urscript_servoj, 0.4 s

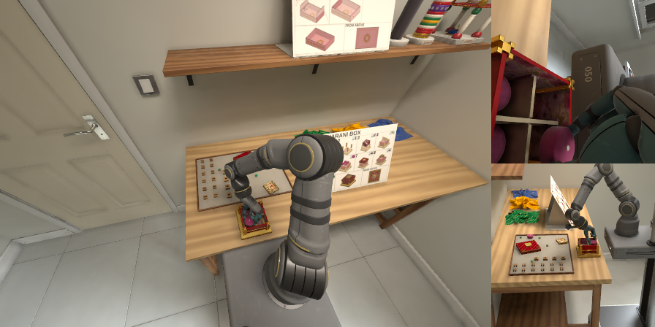R joints 26 32 46 121 -17 82 160, 269 65 83, -30 30 -91, -70 -71 0, 20, tips 13 16 104, 13 60 105, 6 37 53. Torso joints 544. Base. Camera 16 141 714, 65 -15 -75, -23 -97 0
servoj([0.4579, 0.5618, 0.8020, 2.1083, -0.2964, 1.4311, 2.7923])
rq_move(192)
set_thumb([0.013, 0.016, 0.104])
set_index([0.013, 0.060, 0.105])
set_middle([0.006, 0.037, 0.053])
set_torso([0.544])
set_base([0.000, 0.000, 0.0000])

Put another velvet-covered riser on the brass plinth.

servoj([0.4493, 0.6260, 0.7907, 2.1041, -0.3409, 1.3943, 2.8242])
rq_move(240)
set_thumb([0.013, 0.025, 0.103])
set_index([0.014, 0.052, 0.104])
set_base([0.000, 0.000, 0.0001])
